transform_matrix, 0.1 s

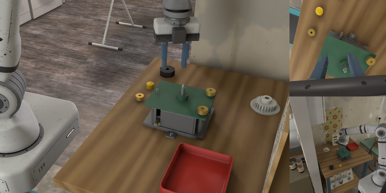R 470 208 1004, -1 0 -100, 91 42 -1, 42. Base. Camera 641 -534 1412, -27 78 -56, 95 33 0
matrix: -0.420 0.908 -0.006 0.470 0.908 0.420 0.000 0.208 0.002 -0.006 -1.000 1.004; gripper: 0.042
base: 0.000 0.000 0.000

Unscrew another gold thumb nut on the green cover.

matrix: -0.102 0.995 -0.006 0.524 0.995 0.102 0.002 0.207 0.002 -0.006 -1.000 1.005
